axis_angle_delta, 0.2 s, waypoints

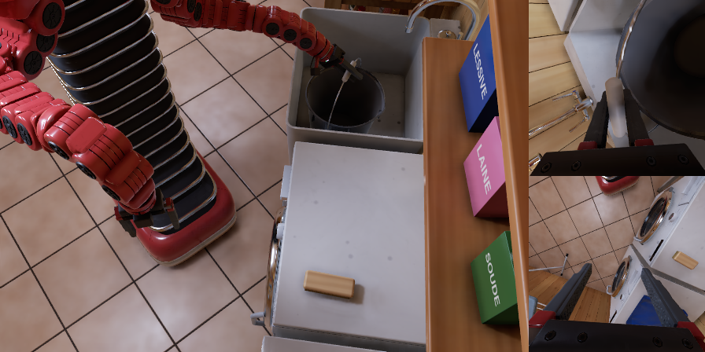R 628 -209 1278, 0 0 -100, 44 90 0, 80. L 407 634 919, 61 48 -64, -58 -27 -76, 20. Camera 1105 -264 2281, -38 28 -88, 61 79 -1

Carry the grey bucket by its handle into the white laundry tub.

right position: 0.0 0.0 0.0; rotation: -0.58 -0.02 0.81 0.7
left position: 0.0 0.0 0.0; rotation: 0.12 -0.49 -0.86 0.6; gripper: 6.0
